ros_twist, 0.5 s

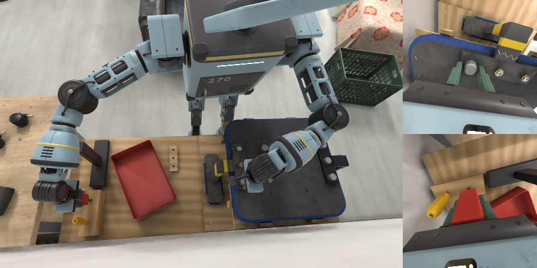R 437 -661 904, 0 0 -100, -99 11 0, 42. L 492 -10 994, 0 0 -100, -99 11 0, 35. Base. Camera 617 -271 1836, -38 14 -91, 17 98 7

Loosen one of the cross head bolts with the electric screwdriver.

right_twist: {linear: {x: -0.009, y: 0.071, z: 0.153}, angular: {x: 0.00, y: 0.00, z: 0.06}}
right_gripper: {position: 0.032}
left_twist: {linear: {x: 0.000, y: -0.001, z: -0.003}, angular: {x: -0.02, y: 0.00, z: 0.00}}
left_gripper: {position: 0.001}
cmd_vel: {linear: {x: 0.000, y: 0.000}, angular: {z: 0.000}}
